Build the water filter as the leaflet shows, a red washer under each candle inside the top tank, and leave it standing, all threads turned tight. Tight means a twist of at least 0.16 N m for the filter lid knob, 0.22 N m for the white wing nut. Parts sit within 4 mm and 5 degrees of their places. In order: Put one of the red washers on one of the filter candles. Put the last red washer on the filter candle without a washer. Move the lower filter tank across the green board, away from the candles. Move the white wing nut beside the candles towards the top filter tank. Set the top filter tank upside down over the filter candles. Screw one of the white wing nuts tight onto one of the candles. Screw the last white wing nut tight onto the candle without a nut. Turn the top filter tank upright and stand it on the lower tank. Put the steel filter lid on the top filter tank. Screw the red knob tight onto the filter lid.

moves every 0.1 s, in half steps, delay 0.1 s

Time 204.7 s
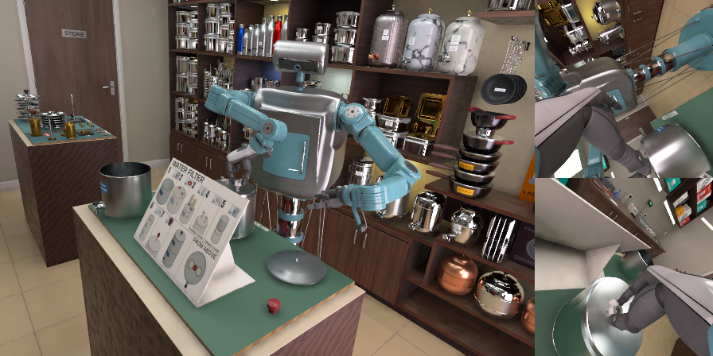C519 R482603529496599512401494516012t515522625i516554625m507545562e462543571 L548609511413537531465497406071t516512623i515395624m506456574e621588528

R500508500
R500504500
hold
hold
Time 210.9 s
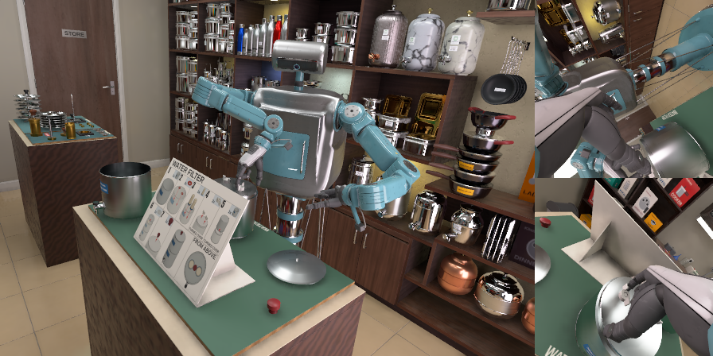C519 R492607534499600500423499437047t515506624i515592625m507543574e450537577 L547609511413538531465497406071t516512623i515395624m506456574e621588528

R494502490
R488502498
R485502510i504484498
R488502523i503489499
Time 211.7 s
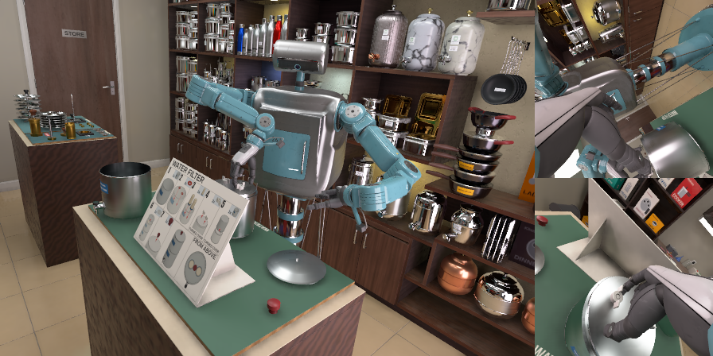C519 R487607537500600499425499434040t515506624i522578626m507543574e442536582 L548609510413537531465497406071t516512623i515395624m506456574e621588528

R533502524i498498500
R536500508i499501500
R537500495i499502500
R528500485i498505499
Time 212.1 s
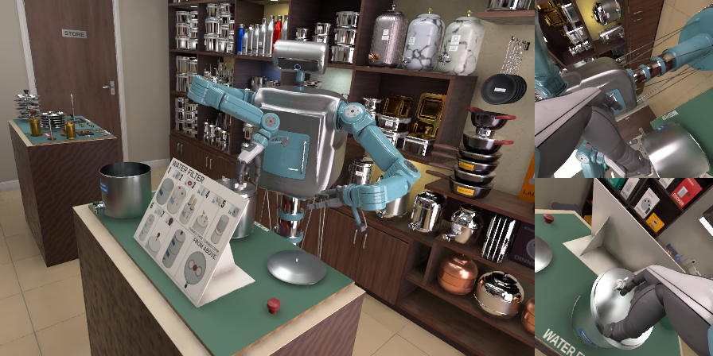C519 R492607542500600500425500434041t515506624i519579626m507543574e445536580 L548609511413537531465497406071t516512623i515395624m506456574e621588528

R523502478i498507499
R516500470i498506499
R505500464i499505500
R493500467i499504500
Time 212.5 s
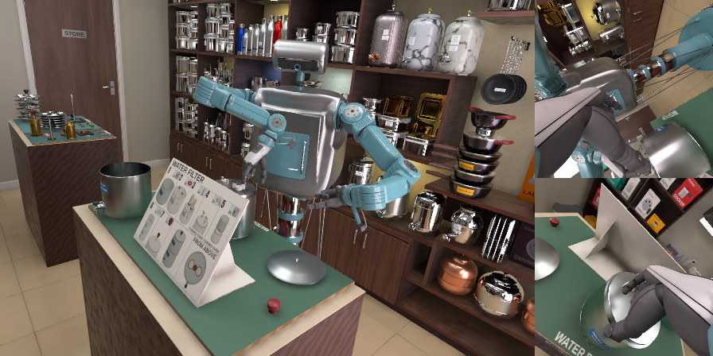C519 R497607538500600500425500434044t515506624i515586625m507543574e450537577 L548609511413537531465497406071t516512623i515395624m506456574e621588528

R480502474i500504500
R472502481
R465502488
R465500502i501503500
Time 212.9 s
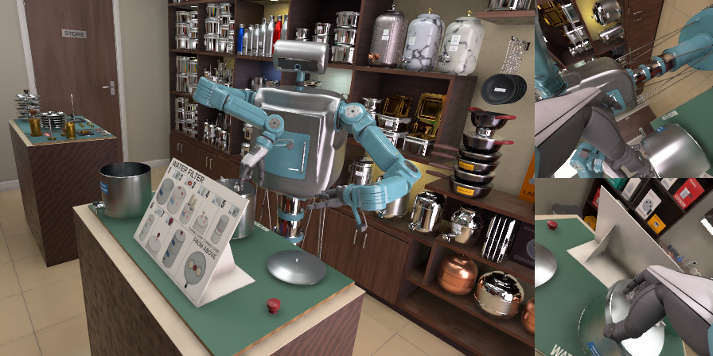C519 R494607532500600500425500434045t515506624i514588625m507543574e449537577 L548609511413537531465497406071t516512623i515395624m506456574e621588528

R467500514
R474500523
R484500530
R495500536i498501500
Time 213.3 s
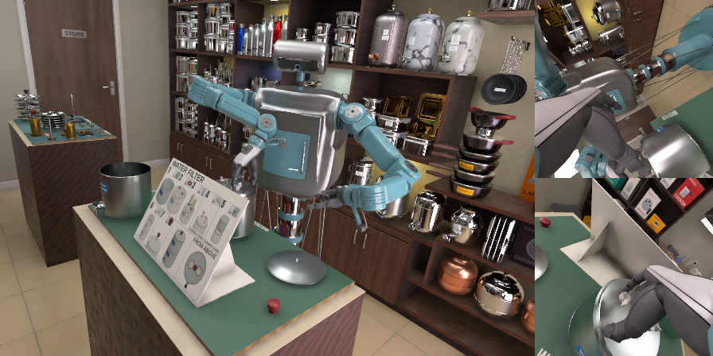C519 R488608534501600500425500434046t515506624i516589626m507543574e444536581 L548609511413537531465497406071t516512623i515395624m506456574e621588528

R505500534
R517500527
R528500519i499497500
R533502511
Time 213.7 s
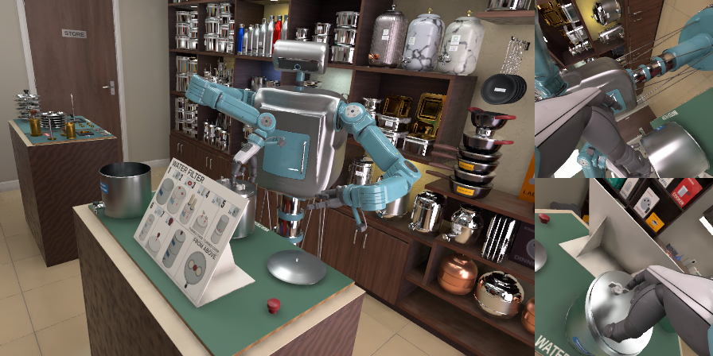C519 R488607541500600500425500434047t515506624i515592625m507543574e443536581 L548609511413537531465497406071t516512623i515395624m506456574e621588528

R537500499i500494500
R534500487i501494500
R529500475i502494500
R520500467i504495501
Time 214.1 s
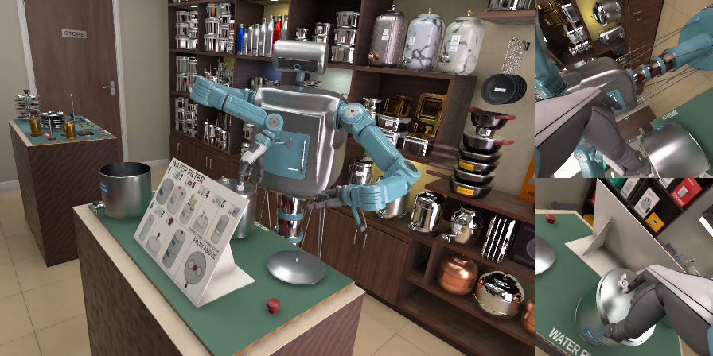C519 R494608541500600500424500435046t515506624i512590625m507543574e448536578 L547609511413538531465497406071t516512623i515395624m506456574e621588528

R509500462i504497501
R495500463i503501501
R482500470
R473500479i501503500
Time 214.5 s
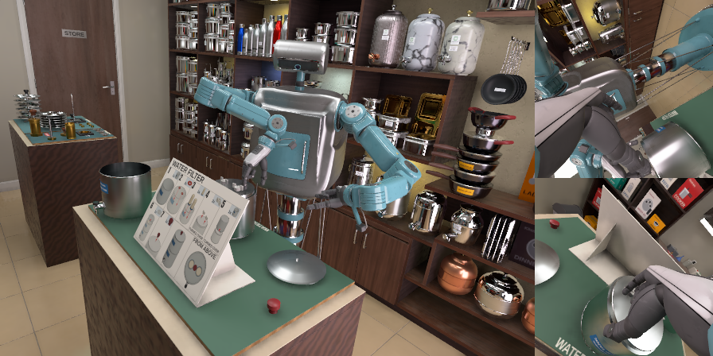C519 R497607535500600500424500434043t515506624i515584626m507543574e451537576 L548609511413537531465497406071t516512623i515395624m506456574e621588528

R467502489
R466502500i500504499
R468500513i499505499
R474500523
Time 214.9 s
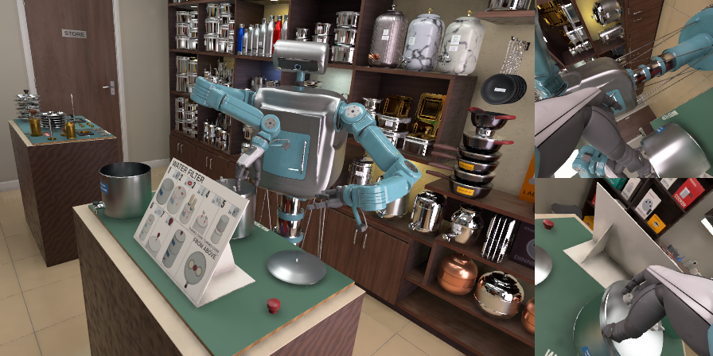C519 R491608532500600500425500434043t515506624i517585626m507543574e447537579 L548609511413537531465497406071t516512623i515395624m506456574e621588528

R481500531i498504500
R493500535
R506500535i498501500
R519500528i498499500
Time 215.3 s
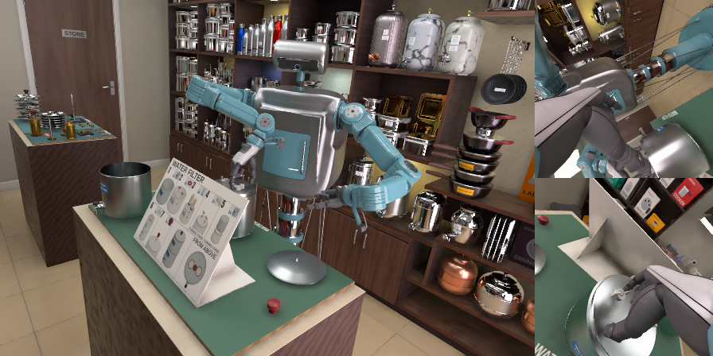C519 R487608538500600500425500434046t515506624i516591625m507543574e442536582 L548609511413537531465497406071t516512623i515395624m506456574e621588528

R527500521
R533500511i499496500
R534500500
R532500487i501494501
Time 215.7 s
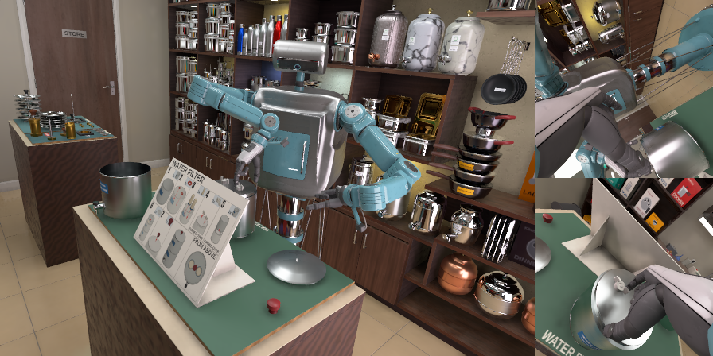C519 R491608542500600500425500434047t515506624i513593625m507543574e445536580 L547609511413537531465497406071t516512623i515395624m506456574e621588528

R530500477i503493501
R522500467i504493501
R513500462i504494501
R498500461i503500500
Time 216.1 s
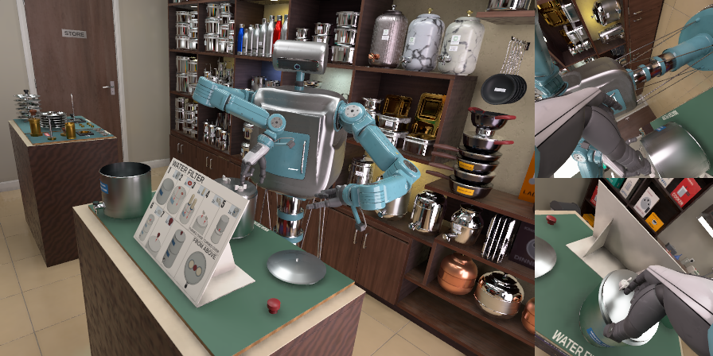C519 R496607539500600500424500435043t515506624i513585625m507543574e450537577 L547609511413538531465497406071t516512623i515395624m506456574e621588528

R483500468i502502500
R473500479i501503500
R467500489i500505500
R466500500i500505500
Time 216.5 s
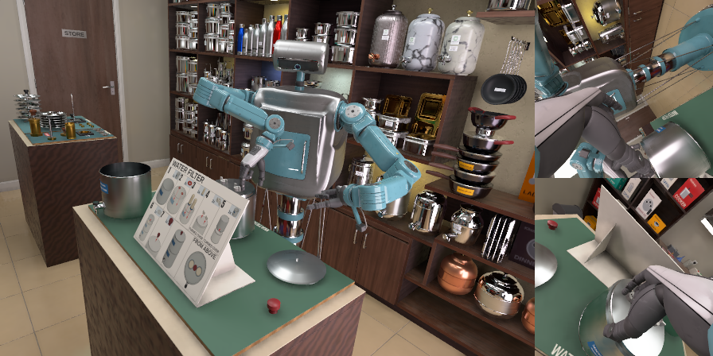C519 R494607533500600500425500434043t515506624i516584626m507543574e449537577 L548609511413537531465497406071t516512623i515395624m506456574e621588528

R468500510i499505500
R473500522i499506499
R480500530
R490500524i498503499
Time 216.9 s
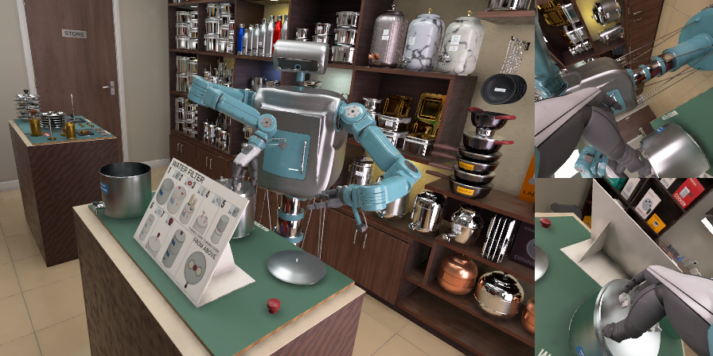C519 R488608534501600500425500434045t515506624i517588626m507543574e444537580 L548609511413537531465497406071t516512623i515395624m506456574e621588528

R499500506
R506500489i498499500
R510500481
R508500484i500498500
